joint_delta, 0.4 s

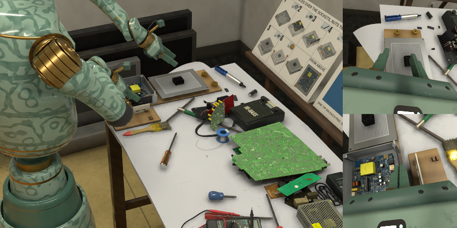R joints 44 -8 -87 85 30 -116 -52, 412 112 47, 69 -4 -72, -5 -100 1, 2. L joints 95 44 -125 95 23 -32 -79, 616 226 104, 71 -23 -66, -31 -95 0, 51. Torso joints 319. Base. Camera -200 -1526 1159, 35 75 -56, 91 -42 0

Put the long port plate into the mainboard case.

R501501499500500503498518 B500500500
